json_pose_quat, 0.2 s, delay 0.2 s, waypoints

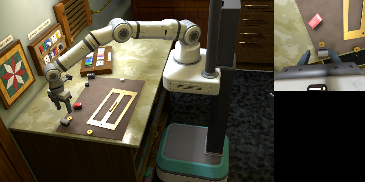R 621 483 85, 0 0 -100, -98 21 0, 62. Base. Camera -88 1347 940, 27 -75 -60, -96 -26 -9
{"arm": {"position": [0.621, 0.483, 0.085], "rotation": [0.002, -0.627, 0.779, -0.002], "gripper": 0.062}, "base": [0.000, 0.000, 0.000]}

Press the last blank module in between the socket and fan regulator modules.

{"arm": {"position": [0.614, 0.516, 0.073], "rotation": [0.005, -0.617, 0.787, 0.001]}, "base": [0.001, 0.000, 0.000]}
